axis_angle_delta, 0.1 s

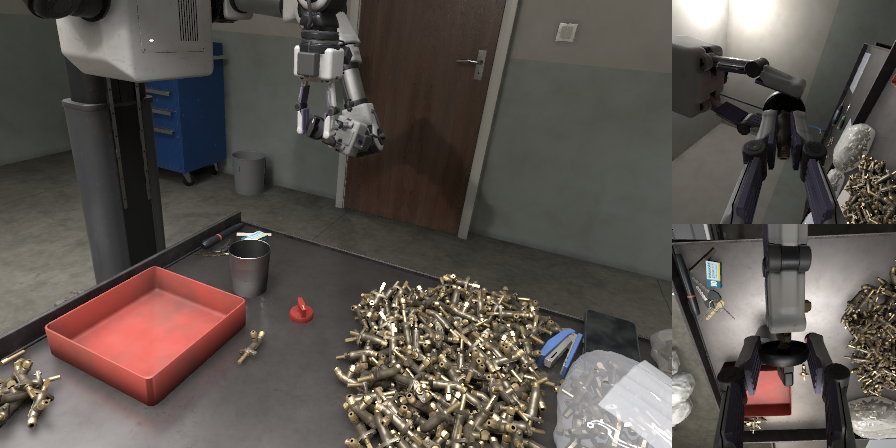R 589 -136 285, 1 0 -100, 100 0 1, 39. L 590 -101 274, -2 -96 28, -19 -27 -94, 11. Camera 954 -837 459, -37 83 -42, 90 43 7

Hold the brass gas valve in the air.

right position: 0.0 0.0 0.0; gripper: 3.0
left position: 0.0 0.0 0.0; rotation: -0.63 -0.76 0.16 0.1; gripper: 0.0
